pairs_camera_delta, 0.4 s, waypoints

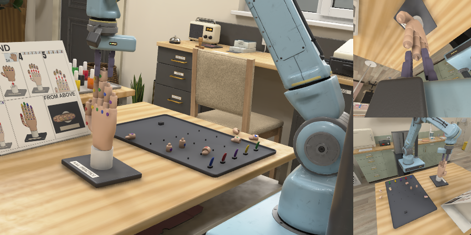R -180 -110 1124, -11 95 28, 98 5 19, 18. Base. Camera 466, 10 -96 -27

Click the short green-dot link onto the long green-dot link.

position x=+0 y=+3 z=+1 rotation rx=-0.1 ry=-0.2 rz=-0.1 grip=-18 | base forward=+0 left=+0 turn_left=+0.0
